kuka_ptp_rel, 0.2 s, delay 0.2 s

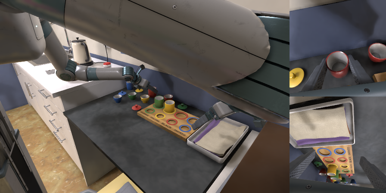R joints 62 39 -90 71 -66 50 103, 650 -180 913, 0 60 -80, -100 0 0, 128. L joints 9 26 -24 89 -8 -50 51, 672 361 835, 72 20 -66, 26 -96 0, 57. Torso joints 919. Base. Camera 187 -599 1331, 36 82 -45, 91 -42 -4

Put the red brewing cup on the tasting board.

L: PTP_REL {A1 -1.50, A2 0.17, A3 0.35, A4 4.67, A5 -0.36, A6 -3.39, A7 -0.10}
L: GRIP(53.4)
